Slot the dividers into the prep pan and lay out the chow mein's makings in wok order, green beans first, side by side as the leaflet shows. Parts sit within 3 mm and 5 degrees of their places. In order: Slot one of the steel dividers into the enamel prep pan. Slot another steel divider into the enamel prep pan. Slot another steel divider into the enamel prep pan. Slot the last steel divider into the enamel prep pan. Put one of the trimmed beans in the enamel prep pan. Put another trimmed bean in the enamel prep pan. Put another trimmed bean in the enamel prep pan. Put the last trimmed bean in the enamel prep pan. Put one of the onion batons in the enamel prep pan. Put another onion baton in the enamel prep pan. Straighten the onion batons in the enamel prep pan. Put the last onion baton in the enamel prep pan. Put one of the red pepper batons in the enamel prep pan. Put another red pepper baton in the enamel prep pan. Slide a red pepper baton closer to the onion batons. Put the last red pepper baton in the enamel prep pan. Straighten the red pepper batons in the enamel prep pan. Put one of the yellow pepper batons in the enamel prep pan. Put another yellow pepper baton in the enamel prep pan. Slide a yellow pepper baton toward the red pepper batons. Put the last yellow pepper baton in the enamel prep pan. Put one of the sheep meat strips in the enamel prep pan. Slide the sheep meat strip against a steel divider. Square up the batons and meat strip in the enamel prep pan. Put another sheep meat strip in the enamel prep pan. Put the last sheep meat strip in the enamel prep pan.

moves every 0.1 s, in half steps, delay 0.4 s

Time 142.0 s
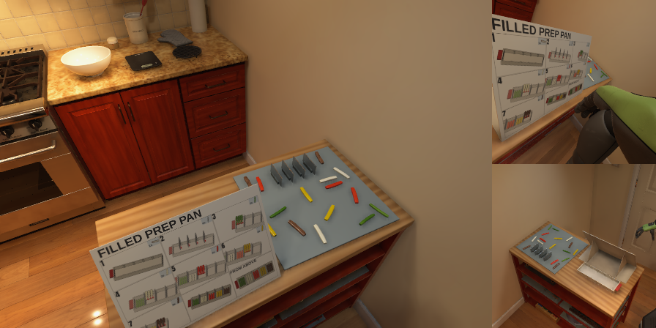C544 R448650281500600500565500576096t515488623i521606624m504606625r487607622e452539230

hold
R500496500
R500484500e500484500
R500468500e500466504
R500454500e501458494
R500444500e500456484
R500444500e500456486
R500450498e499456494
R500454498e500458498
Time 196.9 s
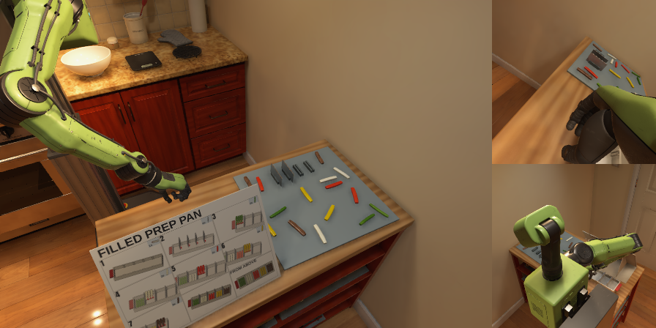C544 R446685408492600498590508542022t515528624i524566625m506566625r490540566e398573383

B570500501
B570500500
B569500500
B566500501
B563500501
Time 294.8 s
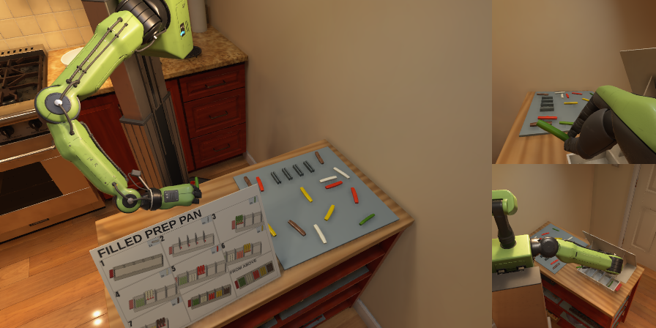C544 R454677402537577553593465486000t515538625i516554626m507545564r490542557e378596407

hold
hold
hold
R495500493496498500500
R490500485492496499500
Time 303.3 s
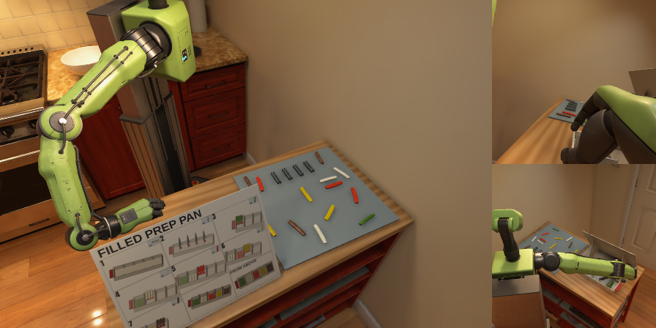C544 R431678393529572563583448521017t515525624i515569626m506544574r490540566e381607401

R526498557530506501500
R523498549526506503500
R520498540522504502500
R515498530516504502500
R510498521510502499500
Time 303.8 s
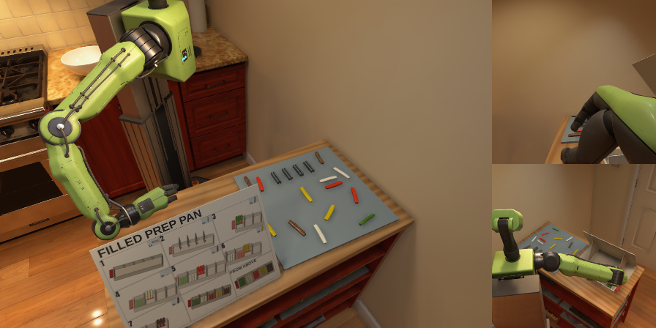C544 R439676411532550581584446500017t515525624i515569626m506544574r490540566e376614406

R507498513506502501500
hold
R500500500500500500500
hold
hold
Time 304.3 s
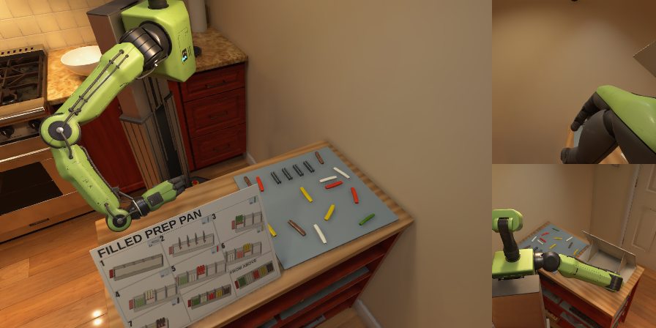C544 R442675419533539586585448490017t515525624i515569626m506544574r490540566e374618409

B500500503
B500500511
B500500523
R502500502 B500500535
B500500545
R502498502 B500500554
R502498500 B500500561
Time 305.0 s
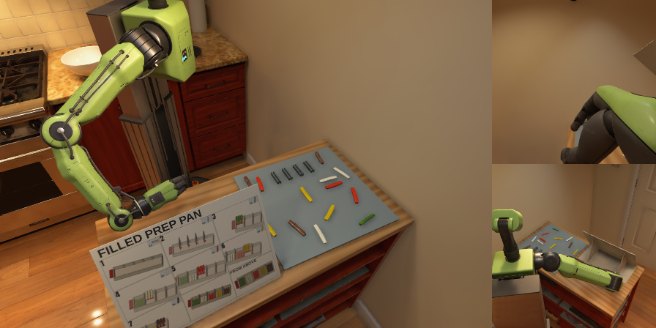C544 R444676419532538587585448492017t515525624i515569626m506544574r490540566e378618408

B500500568
B500500573
B500500576
B500500577
R500500502 B500500577
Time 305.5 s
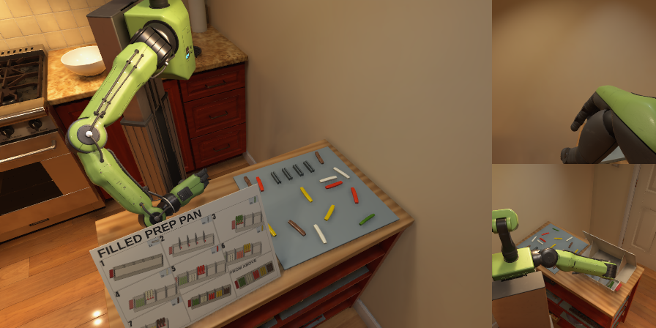C544 R464675427514538591585448509017t515525624i515569626m506544574r490540566e403618402

B500500575
B500500571
B500500566
B500500559
B500500551
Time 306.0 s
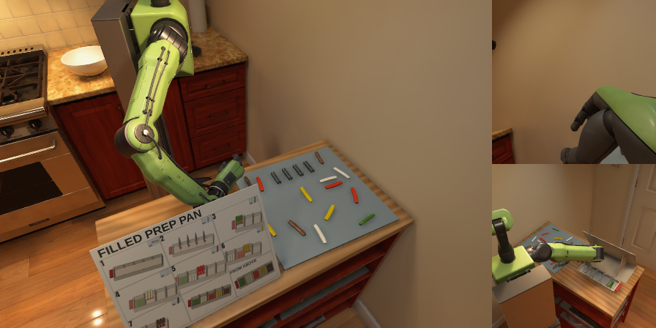C544 R490675444487538591579448533017t515525624i515569626m506544574r490540566e438618403

B500500541
B500500530
R498500498 B500500519
B501500509
B507500502
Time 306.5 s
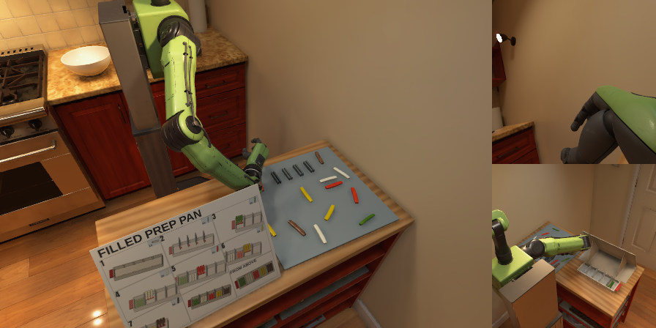C544 R505675463467539586569448550017t515525624i515569626m506544574r490540566e462618410

B519500499
B533500499
B545500500
B554500500
B558500500
